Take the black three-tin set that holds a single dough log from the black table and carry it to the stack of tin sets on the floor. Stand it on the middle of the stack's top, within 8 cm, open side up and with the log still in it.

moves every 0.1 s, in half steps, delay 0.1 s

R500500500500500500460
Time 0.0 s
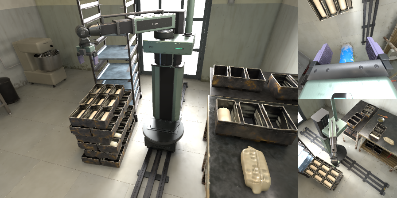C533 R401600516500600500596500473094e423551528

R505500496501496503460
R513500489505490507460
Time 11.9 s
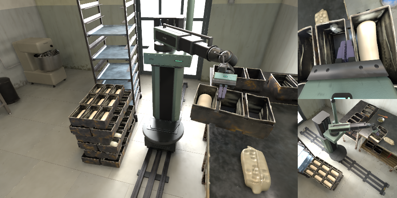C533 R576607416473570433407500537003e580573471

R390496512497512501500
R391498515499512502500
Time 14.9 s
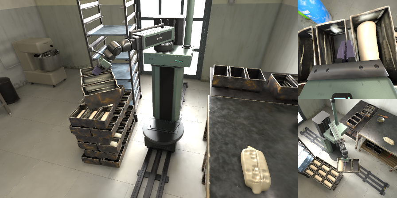C533 R413607494432569476466500594003e465573522

R440498593500518500500
R443498594499516502500
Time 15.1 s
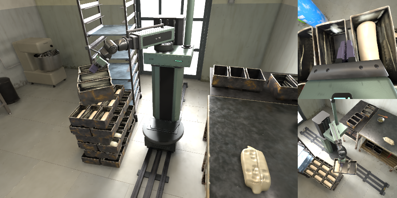C533 R404607507430569482474500597003e457573531

R447498596497516501500
R449498600498518499500
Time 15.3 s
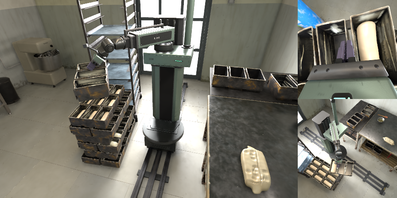C533 R397607517429569485480500598003e453573538

R451498601500518500500
R456496601500518500500
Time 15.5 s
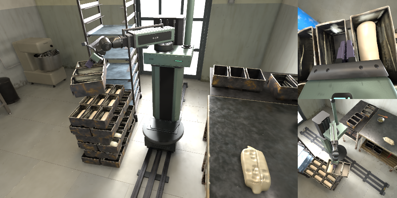C533 R393607526429570489485500599003e450573541

R459496603499516502500e467506562
R465498606499516502500e471508564
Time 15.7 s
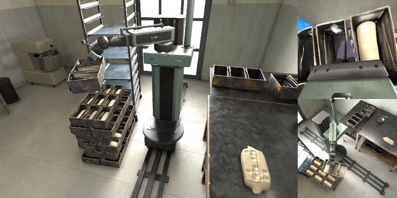C533 R387607537429570494492500600003e446573548

R467500605500518500500e471508564
R471498607500518500500e473506565
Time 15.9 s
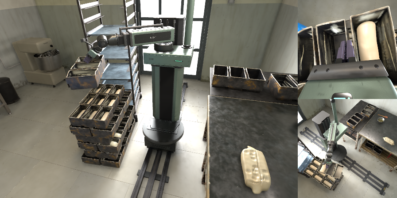C533 R382607552428569499499500600003e441573559

R474496609500516500500e476506567
R479496609500516500500e478506568
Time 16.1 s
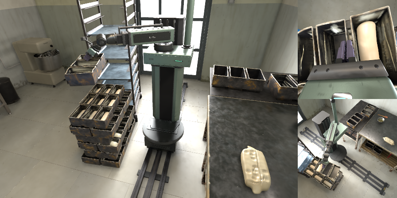C533 R379607561428569503504500600003e440573563

R483498609499518502500e480508568
R487498611499518502500e483508570
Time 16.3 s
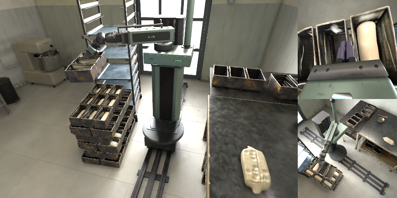C533 R377607573428569507510500599003e437573570

R490498610500516500500e483506570
R493498598500514500500e487506563
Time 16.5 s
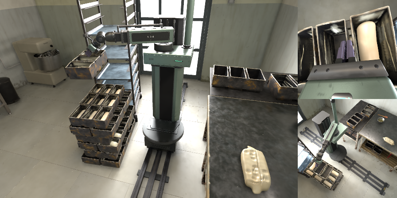C533 R375607585429569512517500599003e435574578

R498496585500512500500e491506556
R501496571500510500500e494506546
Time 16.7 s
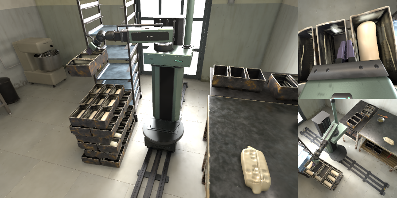C533 R374607596430569516522500598003e434573586

R501498557499510502500e497506537
R504498540e498508526
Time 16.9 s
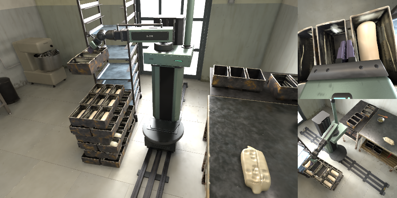C533 R374607605430569519526500596003e433573593

R505498525500504500500e500506518
R503498511e498506508
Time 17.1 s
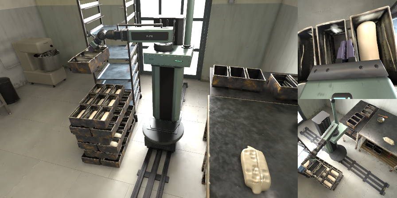C533 R374607608431569520528500596003e433573595

R501498503e498506504
R503496499e499506502
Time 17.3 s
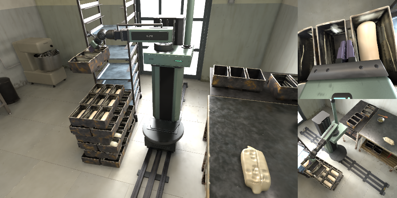C533 R374607608431569521528499596003e433573595

Re502506501
Re502506501
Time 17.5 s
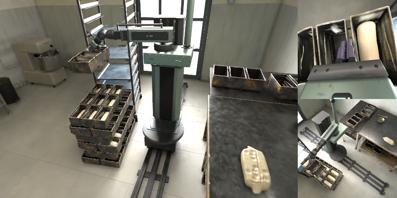C533 R374607608431569521528499596003e433573595

R503498499499500502500e500508500
Re500508500
R503502499e505510498
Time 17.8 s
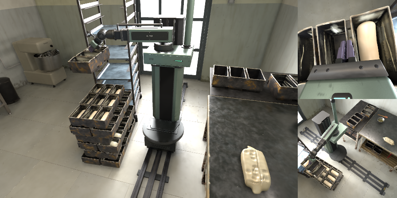C533 R374607608431569521528500596003e433573595

R504508497e505516498
R504516497e505524498
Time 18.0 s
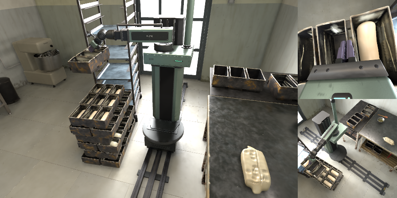C533 R374608608431569521528500596003e433575595

R504522500e505532498
R504530500e504534500
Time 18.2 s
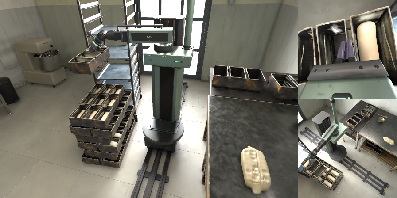C533 R374609608431569521528500596003e433576595

R503536499e502538501
R503542499e500540500
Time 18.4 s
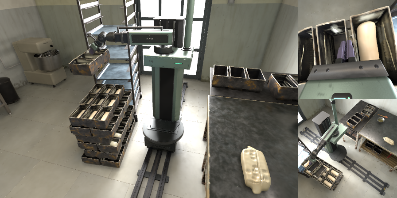C533 R374613608431569521528500596003e433579595

R503546499e502542501
R505548498e502544501
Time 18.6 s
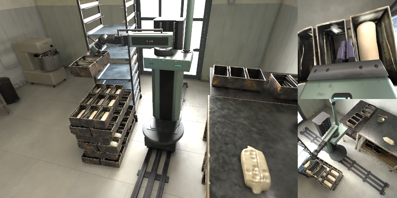C533 R374618608431569521528500596003e433584595

R505546498e502542501
R503544499e502542501
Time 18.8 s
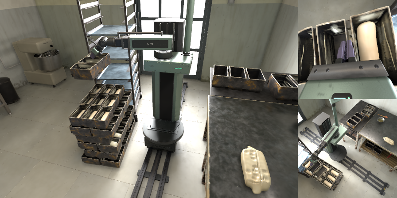C533 R374623608431570520528500596003e432589595

R503546499e502542501
R503548499e502542501
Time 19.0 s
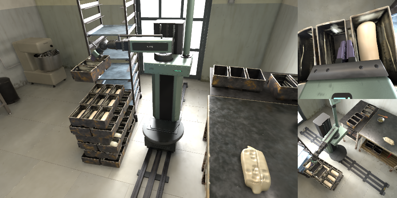C533 R374629608431570520528500596003e432596595

R504546500e502542501
R504544500e503542499
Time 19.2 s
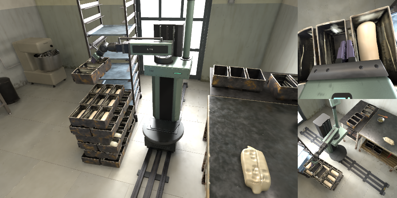C533 R374634608431570520528500596003e432601595

R504546497e503542499
R504546497e502542501
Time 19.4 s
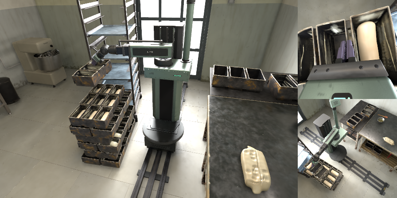C533 R374638609431570520528500596003e432604595

R503546499e502542501
R504546500e502542501
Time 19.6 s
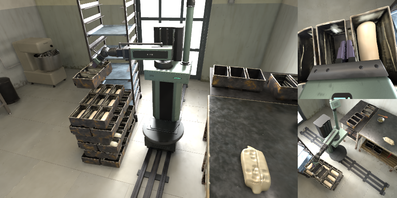C533 R374643608431570520528500596003e432609595

R503546499e502542501
R503546499e502542501
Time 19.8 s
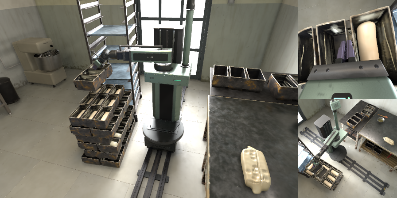C533 R374648608431570520528500596003e432614595

R503544499e503542499
R505544498e503542499
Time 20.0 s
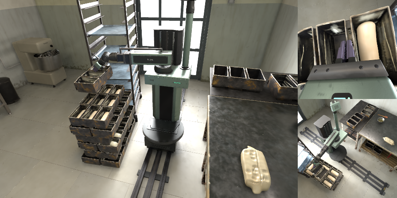C533 R374653608431570520528500596003e432619595

R505544498e503542499
R503546499e502542501
